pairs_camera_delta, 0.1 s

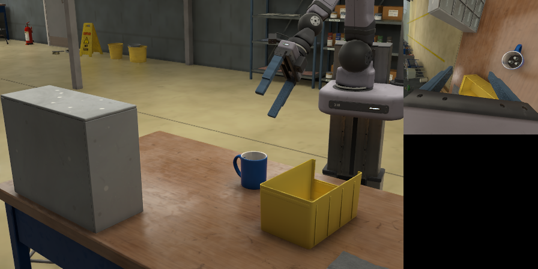R 181 -90 1368, -49 83 -26, 38 47 80, 110. Camera 1492, -2 -95 -31

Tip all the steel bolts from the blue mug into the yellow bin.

position x=+2 y=+27 z=+21 rotation rx=+6.7 ry=-4.4 rz=+3.5
